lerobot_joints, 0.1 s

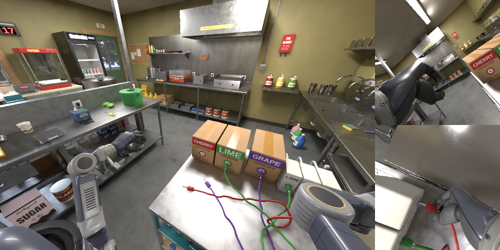R joints 4 79 88 55 -68 -83 52, 587 -436 70, 39 61 -69, -18 -68 -71, 8, tips 22 33 125, 24 62 128, 1 51 123, -10 43 55, -22 42 51. L joints 57 28 -8 108 64 -72 -37, 505 408 258, 70 -11 -70, -70 10 -71, 29, tips 15 -25 125, 24 -69 126, 7 -69 125, -10 -40 66, -22 -39 59. Torso joints 641. Base. Camera 120 31 639, 82 29 -49, 33 -94 0
{"right_j1.pos": 4.3, "right_j2.pos": 79.1, "right_j3.pos": 88.3, "right_j4.pos": 54.9, "right_j5.pos": -67.5, "right_j6.pos": -83.1, "right_j7.pos": 52.2, "right_grip.pos": 9, "right_thumb_x.pos": 21.8, "right_thumb_y.pos": 33.4, "right_thumb_z.pos": 125.4, "right_index_x.pos": 23.7, "right_index_y.pos": 62.3, "right_index_z.pos": 127.9, "right_middle_x.pos": 1.4, "right_middle_y.pos": 51.5, "right_middle_z.pos": 123.2, "right_ring_x.pos": -9.9, "right_ring_y.pos": 43.1, "right_ring_z.pos": 55.5, "right_little_x.pos": -22.0, "right_little_y.pos": 42.3, "right_little_z.pos": 50.7, "left_j1.pos": 57.4, "left_j2.pos": 27.8, "left_j3.pos": -7.9, "left_j4.pos": 107.7, "left_j5.pos": 64.0, "left_j6.pos": -72.4, "left_j7.pos": -37.2, "left_grip.pos": 31, "left_thumb_x.pos": 14.8, "left_thumb_y.pos": -24.6, "left_thumb_z.pos": 124.7, "left_index_x.pos": 23.5, "left_index_y.pos": -68.8, "left_index_z.pos": 125.7, "left_middle_x.pos": 6.7, "left_middle_y.pos": -69.0, "left_middle_z.pos": 125.0, "left_ring_x.pos": -9.9, "left_ring_y.pos": -40.3, "left_ring_z.pos": 66.0, "left_little_x.pos": -21.7, "left_little_y.pos": -39.4, "left_little_z.pos": 59.1, "t1.pos": 641.4, "forward.pos": 0.0, "left.pos": 0.0, "turn_left.pos": 0.0}

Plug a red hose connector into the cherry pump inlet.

{"right_j1.pos": 4.5, "right_j2.pos": 79.1, "right_j3.pos": 88.2, "right_j4.pos": 54.5, "right_j5.pos": -67.5, "right_j6.pos": -83.0, "right_j7.pos": 52.3, "right_grip.pos": 0, "right_thumb_x.pos": 20.5, "right_thumb_y.pos": 71.3, "right_thumb_z.pos": 107.1, "right_index_x.pos": 19.4, "right_index_y.pos": 35.4, "right_index_z.pos": 117.0, "right_middle_x.pos": 4.6, "right_middle_y.pos": 40.7, "right_middle_z.pos": 116.9, "right_ring_x.pos": -10.0, "right_ring_y.pos": 43.4, "right_ring_z.pos": 55.2, "right_little_x.pos": -21.6, "right_little_y.pos": 42.3, "right_little_z.pos": 50.7, "left_j1.pos": 57.4, "left_j2.pos": 27.8, "left_j3.pos": -7.9, "left_j4.pos": 107.8, "left_j5.pos": 64.0, "left_j6.pos": -72.3, "left_j7.pos": -37.2, "left_grip.pos": 31, "left_thumb_x.pos": 14.2, "left_thumb_y.pos": -24.6, "left_thumb_z.pos": 124.7, "left_index_x.pos": 23.6, "left_index_y.pos": -69.6, "left_index_z.pos": 125.7, "left_middle_x.pos": 6.7, "left_middle_y.pos": -69.0, "left_middle_z.pos": 125.0, "left_ring_x.pos": -9.9, "left_ring_y.pos": -40.4, "left_ring_z.pos": 66.1, "left_little_x.pos": -21.6, "left_little_y.pos": -39.4, "left_little_z.pos": 59.2, "t1.pos": 641.4, "forward.pos": 0.1, "left.pos": 0.1, "turn_left.pos": 0.0}
